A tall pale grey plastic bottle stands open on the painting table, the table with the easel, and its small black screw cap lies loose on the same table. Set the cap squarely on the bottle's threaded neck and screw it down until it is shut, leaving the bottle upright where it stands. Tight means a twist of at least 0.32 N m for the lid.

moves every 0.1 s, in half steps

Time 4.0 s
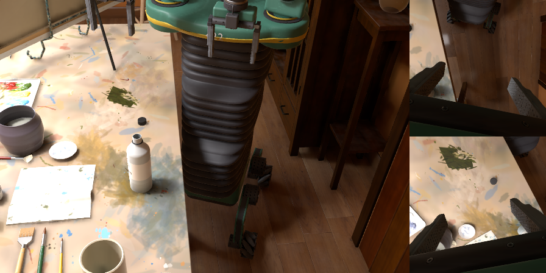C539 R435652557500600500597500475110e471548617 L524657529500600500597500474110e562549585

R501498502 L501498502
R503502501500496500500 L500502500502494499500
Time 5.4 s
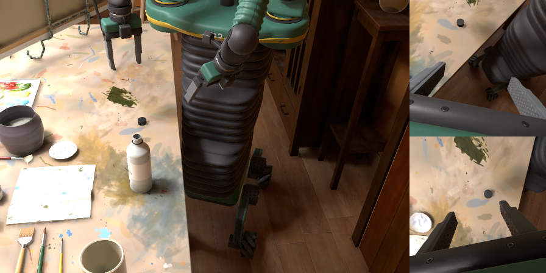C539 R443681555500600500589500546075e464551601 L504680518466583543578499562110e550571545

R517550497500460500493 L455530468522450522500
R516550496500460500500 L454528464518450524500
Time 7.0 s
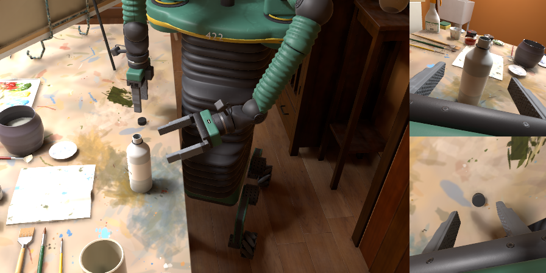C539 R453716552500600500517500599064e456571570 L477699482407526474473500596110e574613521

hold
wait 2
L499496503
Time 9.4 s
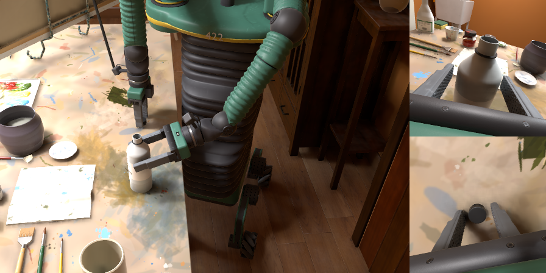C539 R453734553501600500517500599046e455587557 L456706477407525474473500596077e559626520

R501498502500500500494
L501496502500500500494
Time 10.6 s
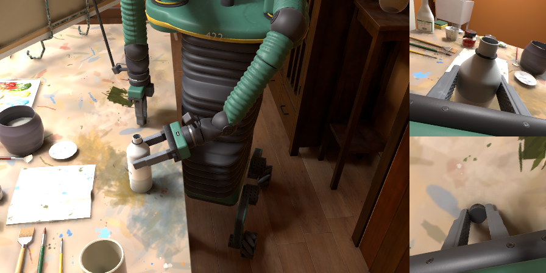C539 R453732553500600499514501599028e456586558 L456706477407525474473500596061e559626520

R504450486500478500500
R506440469500472500500
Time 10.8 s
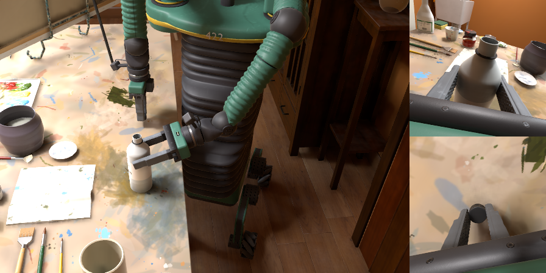C539 R453726551500600499505501600028e456581561 L456706477407525474473500596061e559626520

R508438452502466499500
R509442438502464499500
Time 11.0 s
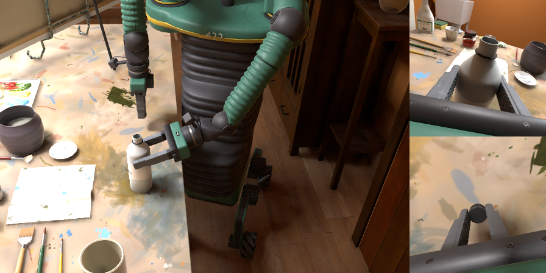C539 R454719545500600500492500600028e454576565 L456706477407525474473500596061e559626520

R506446430500462500500
R508448429498462501500
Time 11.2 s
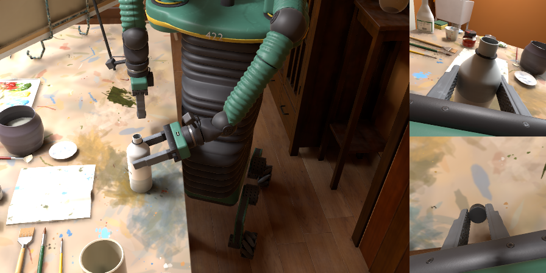C539 R455714537500600500477500597028e452574568 L456706477407525474473500596061e559626520

R508446429500464500500e487492514
R506444430500464500500
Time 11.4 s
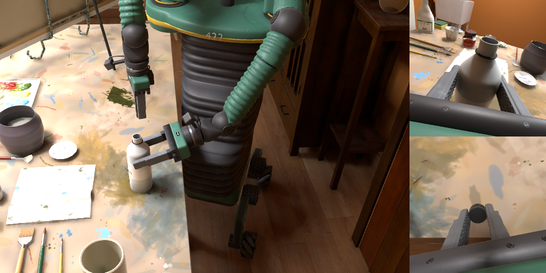C539 R456708529500600500464500593028e451573570 L456706477407525474473500596061e559626520

R505442431499462498500
R504440434499462498500
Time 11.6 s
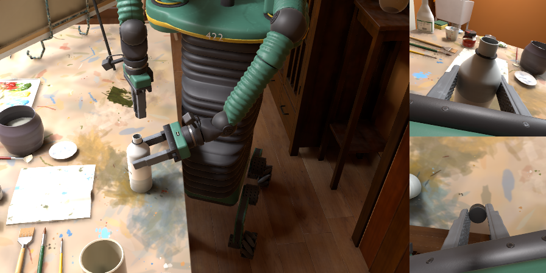C539 R456704524500600500454500589028e449573571 L456706477407525474473500596061e559626520

R503440436500462500500
R502440435498462501500
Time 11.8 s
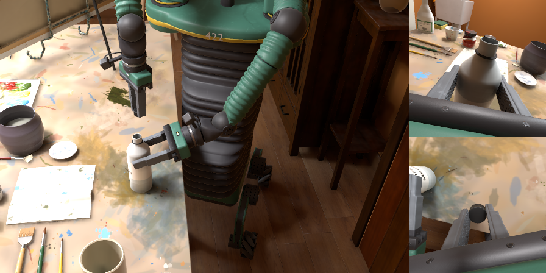C539 R457696515500600500439500579028e448573571 L456706477407525474473500596061e559626520

R504438434498462501500
R504438434500464500500
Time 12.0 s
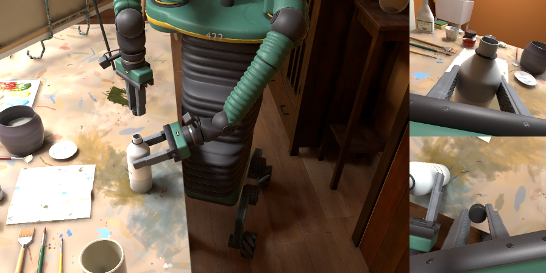C539 R457689507500600500428500570028e447574570 L456706477407525474473500596061e559626520

R504440434500464500500
R504442434499462498500
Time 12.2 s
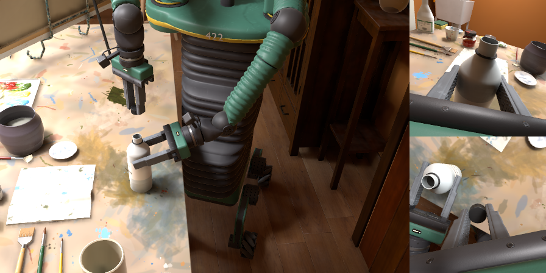C539 R458683500500600500419500559028e447576569 L456706477407525474473500596061e559626520

R505444431498462501500
R505450428498464501500
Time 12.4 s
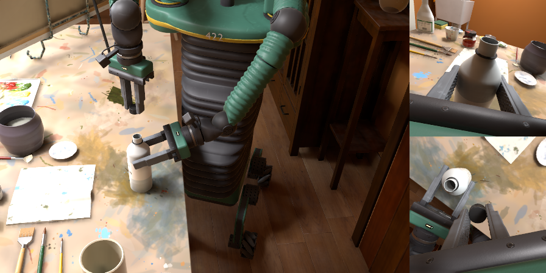C539 R458677492500600500412500547028e447579566 L456706477407525474473500596061e559625520

R508460429498466501500
R507470434498468501500 L501498502
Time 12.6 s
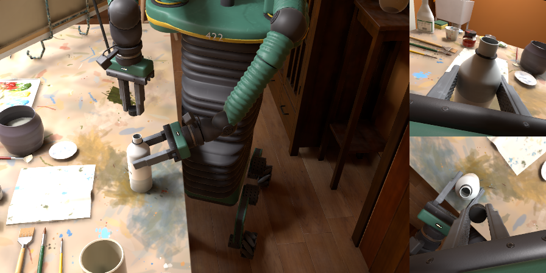C539 R459673484500600500407500536028e449584561 L456706477407526474473500596061e559625520

R506482449498476501500
R505492465500486500500
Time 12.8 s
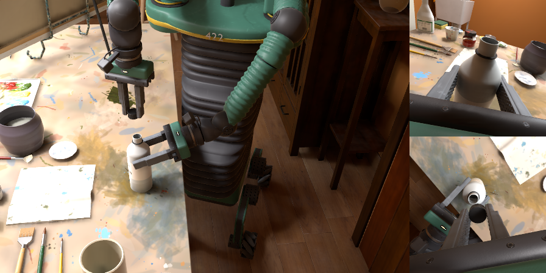C539 R459672480500600500404500529028e451589557 L456706477407526474473500596061e559625520

R504496482500492500500
hold
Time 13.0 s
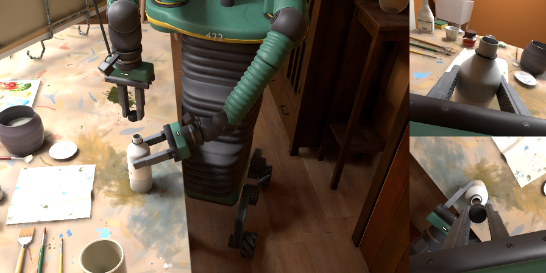C539 R460672478501600501403500526028e453592555 L456706477407526474473500596061e559625520

hold
hold
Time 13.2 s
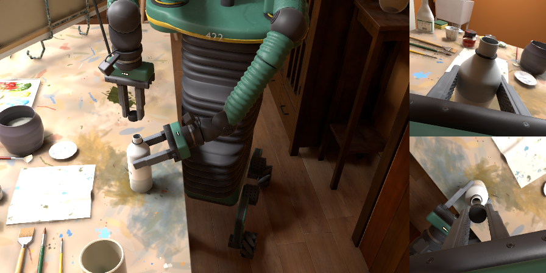C539 R460672478500600500403500526028e453592555 L456706477407526474473500596061e559625520

R504512503498500501492
R506528503
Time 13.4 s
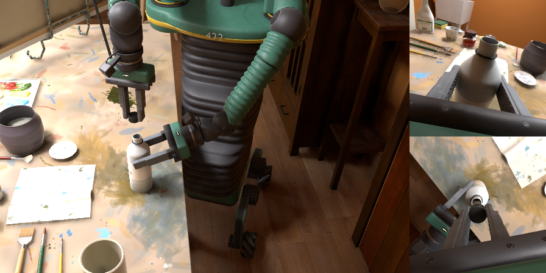C539 R460674478500600500403500526028e453592555 L456706477407526474473500596061e559625520

R506546503
R506554503
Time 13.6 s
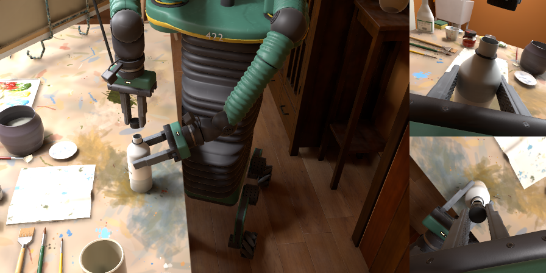C539 R461679478500600500403500526028e453593555 L456706477407526474473500596061e559625520

R504550503
R501536502
